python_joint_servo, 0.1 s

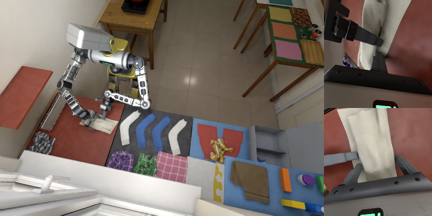R joints 60 21 -64 86 68 -88 -30, 478 -33 799, 1 26 -97, 100 -6 0, 98. L joints 47 22 -83 120 2 -91 -8, 418 8 797, 74 -11 -67, -67 4 -74, 0. Torso joints 339. Base. Camera 781 557 1980, -43 -9 -90, -24 97 2
right.servo_j([1.044, 0.366, -1.113, 1.500, 1.194, -1.532, -0.525])
right.gripper.move(0.098)
left.servo_j([0.820, 0.393, -1.454, 2.097, 0.042, -1.592, -0.148])
left.gripper.move(0.000)
torso.move(0.339)
base.move(0.000, 0.000, 0.000)

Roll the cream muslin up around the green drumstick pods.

right.servo_j([1.044, 0.366, -1.113, 1.499, 1.194, -1.532, -0.526])
left.servo_j([0.817, 0.393, -1.456, 2.093, 0.039, -1.587, -0.146])
left.gripper.move(0.001)
